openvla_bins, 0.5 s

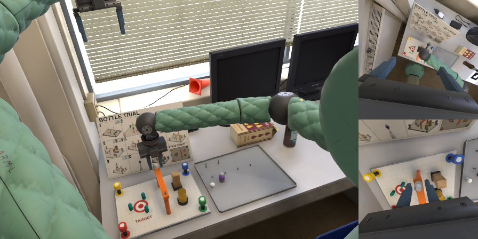R -99 191 1039, 9 84 54, 94 -25 23, 34. L -237 -270 783, 10 84 54, 88 -32 34, 110. Base. Camera 1585, -10 -84 -54

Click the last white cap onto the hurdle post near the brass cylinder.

138 103 110 127 115 120 78 128 128 127 128 128 128 255 128 128 128
